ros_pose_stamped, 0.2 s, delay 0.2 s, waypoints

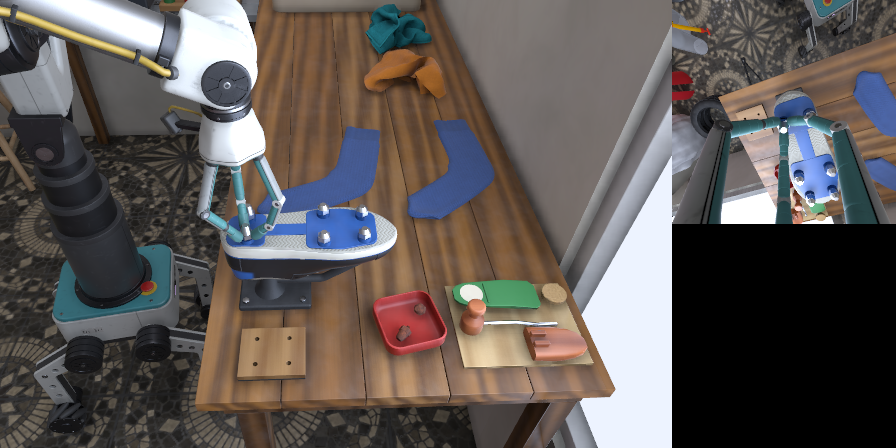R 373 -455 171, 0 0 -100, 85 52 0, 12, tips 0 -13 198, 11 5 199, -11 6 199. Base. Camera 384 -1011 710, 16 70 -70, 98 -21 1
pose: {position: {x: 0.3734, y: -0.4548, z: 0.1711}, orientation: {x: 0.487, y: 0.873, z: 0.000, w: 0.000}}
gripper: {position: 0.0120}
thumb: {thumb_x: 0.0000, thumb_y: -0.0126, thumb_z: 0.1985}
index: {index_x: 0.0106, index_y: 0.0053, index_z: 0.1989}
middle: {middle_x: -0.0111, middle_y: 0.0063, middle_z: 0.1986}
base: {forward: 0.0000, left: 0.0000, turn_left: 0.000}

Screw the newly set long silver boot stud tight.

pose: {position: {x: 0.3732, y: -0.4549, z: 0.1773}, orientation: {x: 0.253, y: 0.967, z: 0.001, w: -0.001}}
gripper: {position: 0.0163}
thumb: {thumb_x: 0.0000, thumb_y: -0.0151, thumb_z: 0.1984}
index: {index_x: 0.0121, index_y: 0.0065, index_z: 0.1992}
middle: {middle_x: -0.0131, middle_y: 0.0078, middle_z: 0.1988}
base: {forward: 0.0000, left: 0.0004, turn_left: 0.000}
